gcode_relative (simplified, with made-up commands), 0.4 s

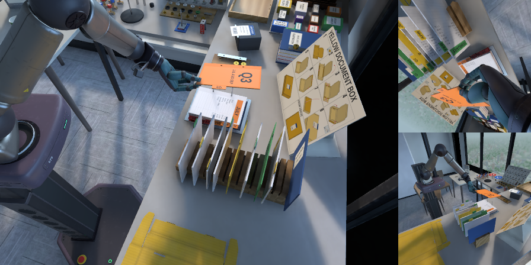R 541 292 232, 100 -1 0, 0 -17 -98, 0, tips 15 41 124, 24 52 125, 7 53 125, -9 41 57, -20 38 54. Base. Camera 589 -329 882, -4 54 -84, 100 5 -2

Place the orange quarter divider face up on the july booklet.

G91 G1 X-22.5 Y20.6 Z-41.3 A0.0 B1.2 C-5.1 S0.3
